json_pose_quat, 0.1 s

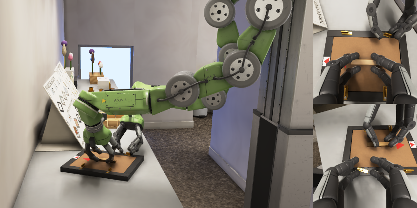R 422 -152 44, 25 62 -74, 93 -37 0, 26, tips 19 -21 146, 18 21 147, -18 20 146, -18 -20 146. L 506 -94 39, -18 -46 -87, -93 37 -1, 26, tips 18 21 146, 18 -21 146, -18 -18 145, -18 23 145. Base. Camera 488 1091 510, -14 -96 -23, -99 13 4
{"right": {"position": [0.422, -0.152, 0.044], "rotation": [0.200, -0.771, -0.527, -0.296], "gripper": 0.026, "thumb": [0.019, -0.021, 0.146], "index": [0.018, 0.021, 0.147], "middle": [-0.018, 0.020, 0.146], "ring": [-0.018, -0.020, 0.146]}, "left": {"position": [0.506, -0.094, 0.039], "rotation": [0.208, 0.541, -0.802, 0.144], "gripper": 0.026, "thumb": [0.018, 0.021, 0.146], "index": [0.018, -0.021, 0.146], "middle": [-0.018, -0.018, 0.145], "ring": [-0.018, 0.023, 0.145]}, "base": [0.000, 0.000, 0.000]}

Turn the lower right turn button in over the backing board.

{"right": {"position": [0.433, -0.142, 0.042], "rotation": [0.203, -0.772, -0.524, -0.297], "middle": [-0.018, 0.022, 0.146], "ring": [-0.018, -0.021, 0.146]}, "left": {"position": [0.502, -0.093, 0.024], "rotation": [0.215, 0.540, -0.801, 0.145], "middle": [-0.018, -0.023, 0.147], "ring": [-0.018, 0.020, 0.148]}}
